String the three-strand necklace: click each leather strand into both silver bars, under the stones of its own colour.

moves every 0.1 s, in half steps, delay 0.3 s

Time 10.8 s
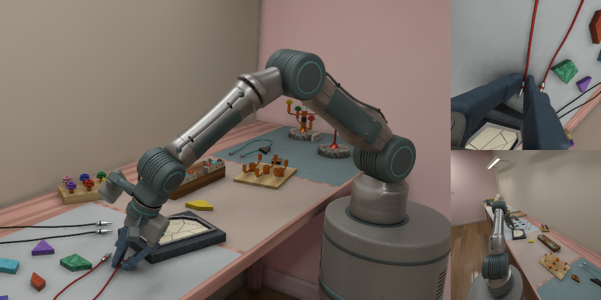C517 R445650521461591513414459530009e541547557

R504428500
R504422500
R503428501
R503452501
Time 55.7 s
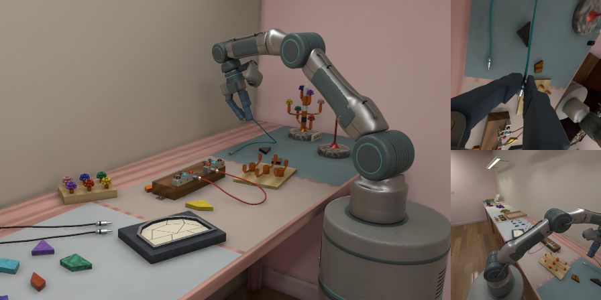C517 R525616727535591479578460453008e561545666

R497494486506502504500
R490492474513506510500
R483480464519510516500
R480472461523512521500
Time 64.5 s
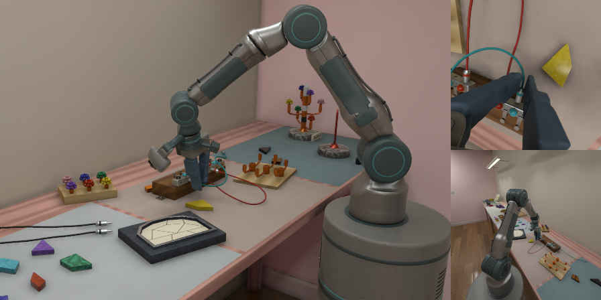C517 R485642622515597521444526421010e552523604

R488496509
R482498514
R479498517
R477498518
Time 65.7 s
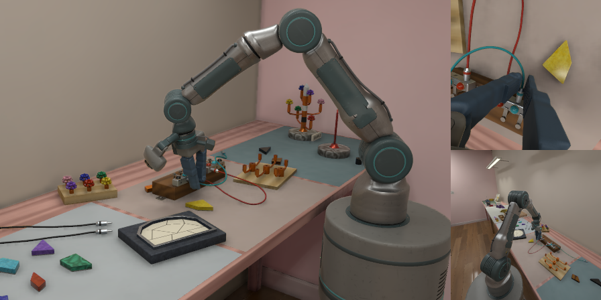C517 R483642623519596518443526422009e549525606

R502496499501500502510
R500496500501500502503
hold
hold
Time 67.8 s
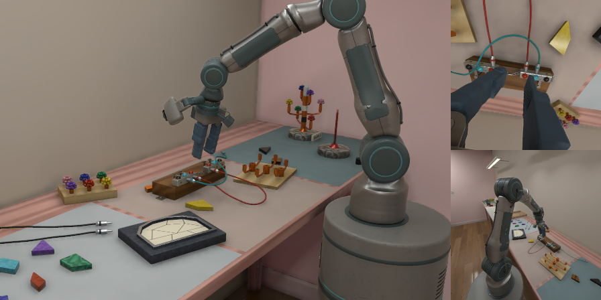C517 R484618636475596515432494427037e580509608

R520470617507518528500
R521478619508518520500
R522484620507520512500
R524492622507520506500
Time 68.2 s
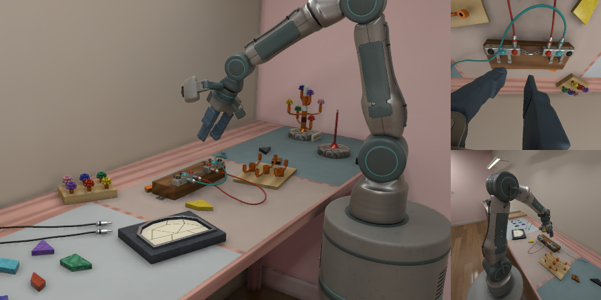C517 R487611657455587521428479434037e591507610

R524498622504520500500
R526506621501520497500
R525512619496520495500
R527518616493518492500
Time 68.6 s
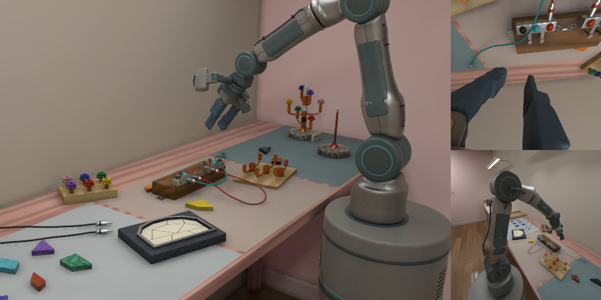C517 R492609681453583530421476443037e590508616

R525526613486518491500
R524534611480516493500
R522546605474516495500
R522554599469514497500
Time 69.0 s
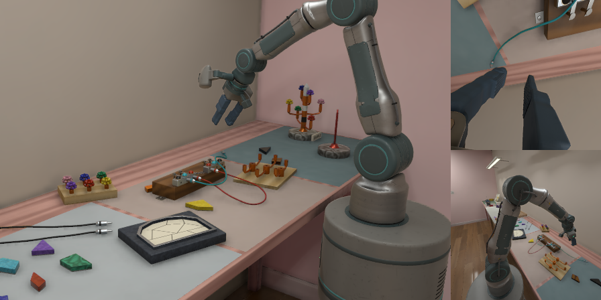C517 R496612702460586531415477453037e585510624

R520564583464512501500
R516570567463510504500
R510568541468506506500
R504560522472504507500
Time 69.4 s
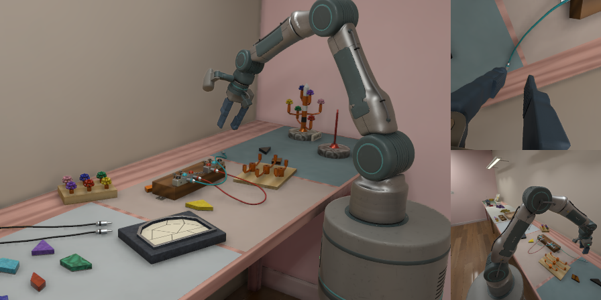C517 R501624725465593514410470469037e576522648

R503542507481504505500
R501526502486504503500
R501514497493502503500
R500510496494500502500
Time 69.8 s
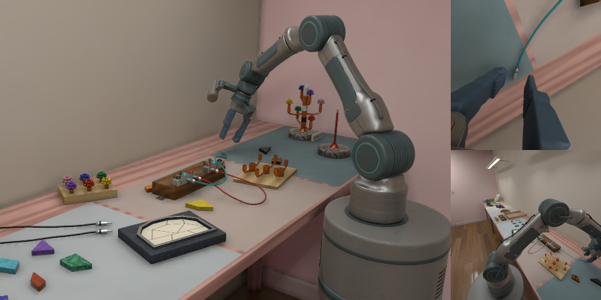C517 R503637732461592496410461480037e573534662

hold
hold
hold
hold
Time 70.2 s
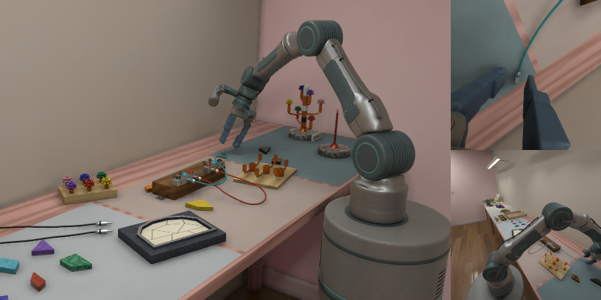C517 R503639732460591492411459482037e573536665

hold
hold
R500498496
hold
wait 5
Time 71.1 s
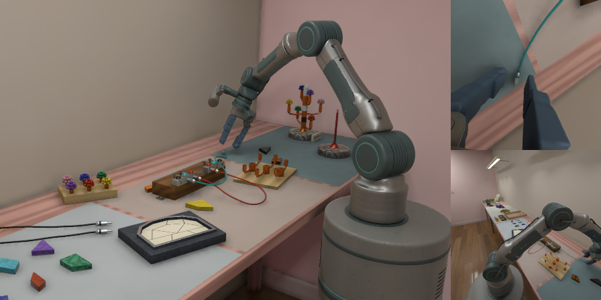C517 R503639732460591492411459482037e573536664

R497518497500502500479
R492540497500504500500
R490548497
R493536498
R497522497
R498516494
R499512496
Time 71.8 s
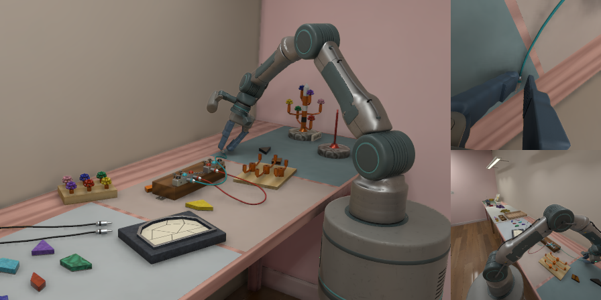C517 R501647732460591493410459484016e570540667

R497512497
R496512495500500500496
R496512495498500501500
R496512495498500501493
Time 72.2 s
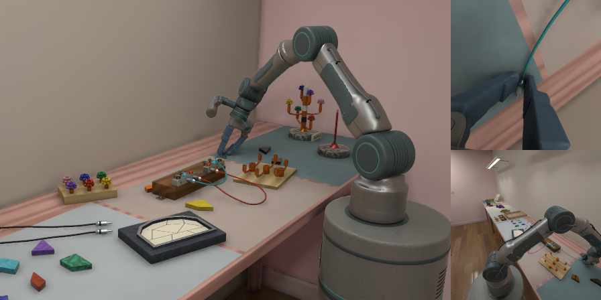C517 R501649732460591493410459484014e570540667

hold
hold
hold
R497506497498500501497
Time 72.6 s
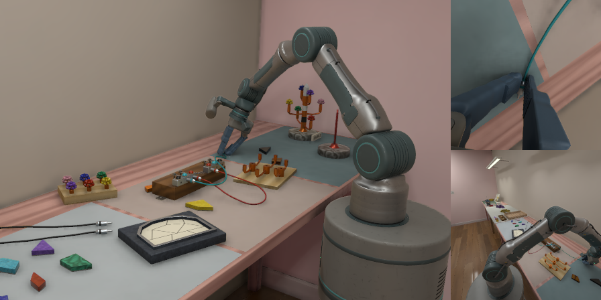C517 R501650731460592493410460484009e569541668

hold
hold
hold
R499490496
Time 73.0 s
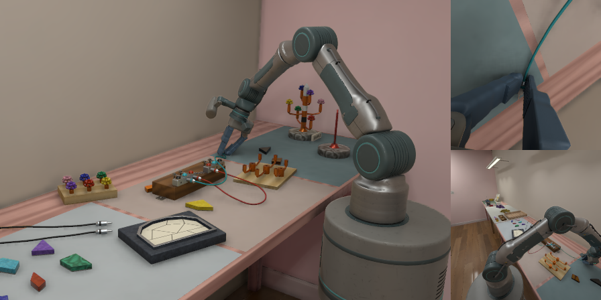C517 R501650732460591493410459484008e570541668

R499472496
R500446494
R503426490
R505404485
R505390479
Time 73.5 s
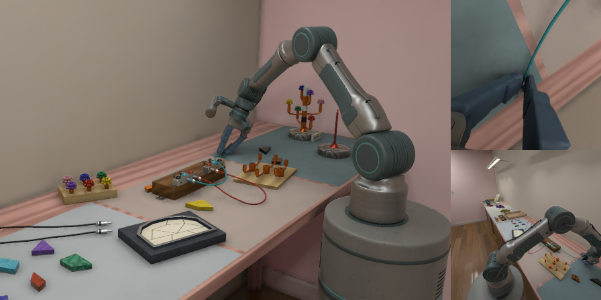C517 R500647732460591493410459484008e570539666

R505380474
R507382474
R506398476
R503418481
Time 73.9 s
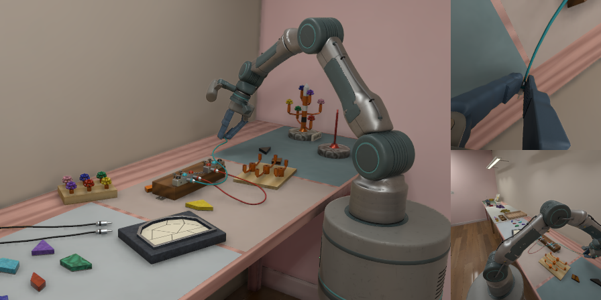C517 R501628728460591493410459484008e575530658

R502454488
hold
hold
hold
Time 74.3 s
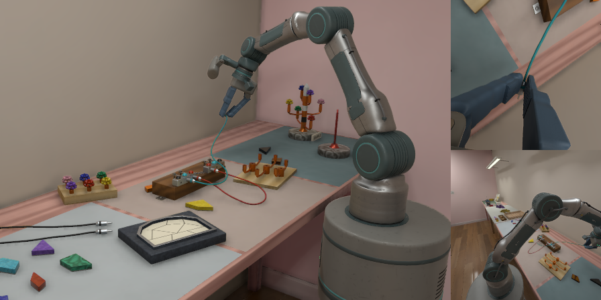C517 R502609725460591493410459484008e578524652

R501496497
R502486493506500500500
R503470486513498499500
R505448474522496500500
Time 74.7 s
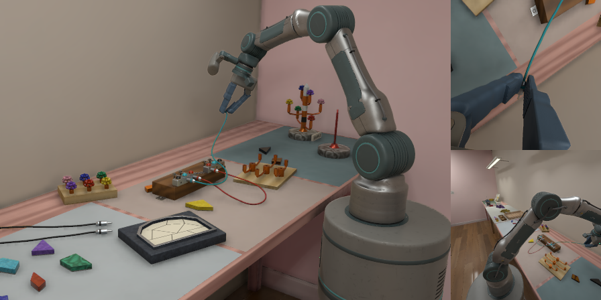C517 R502609724460591492410459484008e578524652

R510432466530494499500
R513418456536494499500
R518408448539494500500
R520402443539492500500
